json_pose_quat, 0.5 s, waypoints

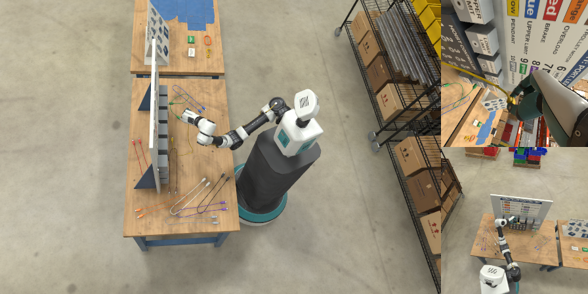R 521 -358 447, -38 -74 -55, 89 -46 0, 2, tips 15 34 124, 17 58 126, 7 45 63, -10 43 56, -22 42 51. Base. Camera 972 517 1968, -30 -35 -88, -88 45 12
{"arm": {"position": [0.521, -0.358, 0.447], "rotation": [0.246, 0.753, 0.458, -0.404], "gripper": 0.002, "thumb": [0.015, 0.034, 0.124], "index": [0.017, 0.058, 0.126], "middle": [0.007, 0.045, 0.063], "ring": [-0.010, 0.043, 0.056], "little": [-0.022, 0.042, 0.051]}, "base": [0.000, 0.000, 0.000]}

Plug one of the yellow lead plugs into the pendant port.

{"arm": {"position": [0.516, -0.342, 0.555], "rotation": [0.263, 0.739, 0.448, -0.429], "gripper": 0.001, "thumb": [0.021, 0.058, 0.115], "index": [0.020, 0.033, 0.114], "ring": [-0.010, 0.044, 0.055]}}
